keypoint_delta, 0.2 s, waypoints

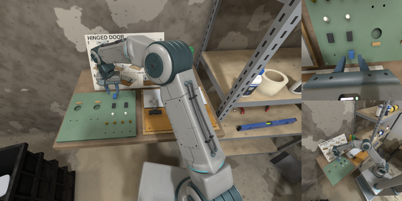R -202 542 511, 0 100 0, -100 0 -8, 38. Base. Camera 586, 0 77 64, 100 0 0

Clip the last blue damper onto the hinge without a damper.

R501503499499500501499499501 B500500500
